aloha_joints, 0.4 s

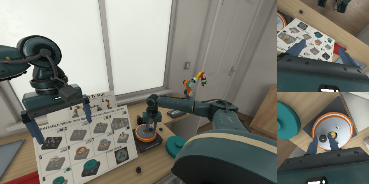R joints 48 77 -56 96 80 -84 58, 413 -459 93, 0 0 -100, 66 76 0, 36. L joints 110 2 -82 78 -71 102 -100, 412 -64 356, 0 0 -100, 0 100 0, 110. Torso joints 391. Base. Camera 98 -62 574, 68 -62 -40, -67 -74 0
[1.926, 0.034, -1.439, 1.364, -1.246, 1.775, -1.751, 1.00, 0.832, 1.343, -0.972, 1.681, 1.399, -1.461, 1.014, 0.32, 0.391, 0.000, 0.000, 0.000]

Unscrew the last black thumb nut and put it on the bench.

[1.927, 0.033, -1.439, 1.365, -1.246, 1.775, -1.751, 1.00, 0.788, 1.339, -0.922, 1.681, 1.392, -1.464, 2.002, 0.32, 0.391, 0.000, 0.000, 0.000]
